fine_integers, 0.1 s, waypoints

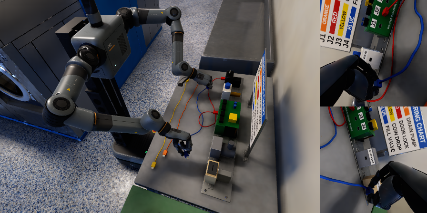R 580 -392 92, 32 -48 -82, 92 35 16, 3, tips 15 32 123, 25 59 124, 6 45 64, -14 43 57. L 618 110 50, 32 48 -82, -93 34 -16, 1, tips 13 -35 123, 25 -61 125, 6 -45 64, -13 -42 57. Camera 674 -764 844, -29 61 -74, 95 30 -13
57962,-39184,9198,15028,20669,-2786,329,1512,3192,12308,2456,5870,12439,560,4471,6371,-1354,4264,5657,61767,11041,4962,-15119,20600,2750,108,1288,-3522,12258,2477,-6102,12472,560,-4457,6357,-1348,-4202,5676

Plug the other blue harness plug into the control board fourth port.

58674,-32877,8995,10907,22814,-1321,0,2212,5292,11508,2256,3822,11540,560,4427,6382,-1327,4165,5750,62755,10114,5383,-11232,22621,1318,0,1874,-5428,11567,2283,-3970,11581,560,-4408,6392,-1322,-4073,5809
